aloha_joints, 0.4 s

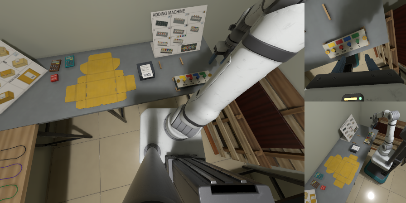R joints 34 11 118 0 51 -29, 410 -239 218, 0 0 -100, -9 -100 0, 60. Torso joints 491. Base. Camera -20 149 696, 36 -1 -93, -1 -100 0
[0.599, 0.192, 2.063, 0.001, 0.891, -0.515, 0.55, 0.491, 0.000, 0.000, 0.000]

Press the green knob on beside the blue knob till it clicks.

done
